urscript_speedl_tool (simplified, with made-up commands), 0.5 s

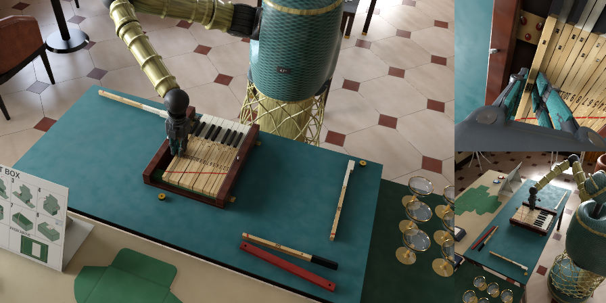R -162 1172 1105, -3 100 -5, 94 1 -35, 20. Base. Camera 2050, 2 73 68, 100 -2 0

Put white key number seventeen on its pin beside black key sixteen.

speedl(in_tool([0.005, -0.010, -0.033, 0.00, 0.00, 0.04]), a=5)
rq_move(197)
set_base([0.000, 0.000, 0.000])
